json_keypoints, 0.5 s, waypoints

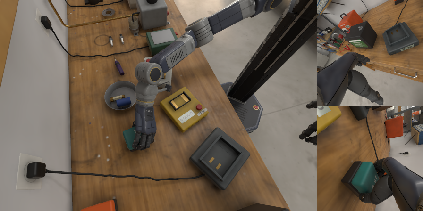R 765 -405 53, 47 -33 -82, 57 82 0, 66, tips 17 7 125, 21 88 125, 4 88 125, -13 88 122, -27 84 109. L 498 55 172, 0 0 -100, -100 0 0, 96, tips 15 12 123, 21 -106 124, 4 -106 125, -13 -107 122, -28 -104 102. Camera 873 -252 627, -39 -23 -89, -49 87 -1
{"right": {"points": [708.9, -366.0, 151.4, 740.7, -440.7, 53.2, 789.6, -370.1, 52.9], "thumb": [17.0, 7.2, 124.6], "index": [20.8, 88.0, 125.3], "middle": [3.7, 88.2, 125.1], "ring": [-12.5, 88.1, 121.7], "little": [-27.3, 84.4, 109.0]}, "left": {"points": [498.1, 54.7, 291.9, 439.7, 54.9, 172.1, 555.7, 55.1, 171.7], "thumb": [15.0, 12.0, 123.1], "index": [21.1, -105.7, 124.2], "middle": [4.0, -106.2, 125.3], "ring": [-12.6, -106.9, 121.5], "little": [-28.2, -104.4, 102.2]}}

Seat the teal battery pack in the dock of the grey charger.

{"right": {"points": [685.1, -296.2, 223.0, 727.4, -361.4, 124.9, 762.7, -299.7, 124.9], "thumb": [17.3, 44.8, 117.3], "index": [20.2, 66.9, 123.4], "middle": [4.0, 76.5, 123.3], "ring": [-12.4, 83.3, 121.7]}, "left": {"points": [496.4, 55.2, 292.3, 438.2, 55.3, 172.4, 554.2, 55.4, 172.2]}}
